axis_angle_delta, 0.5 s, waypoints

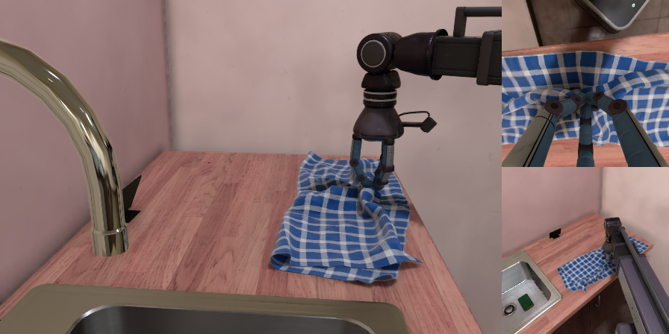R 126 -542 57, -2 2 -100, 99 10 -1, 1, tips 0 -5 147, 6 4 148, -11 7 148. Camera 896 -37 369, -63 -71 -30, -75 66 -1

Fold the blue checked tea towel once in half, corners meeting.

position: 0.2 0.0 -0.3; rotation: -0.86 -0.52 0.00 1.2; gripper: 0.0; thumb: 0.0 1.0 -0.5; index: -1.2 -0.7 -0.8; middle: 1.3 -0.8 -0.8
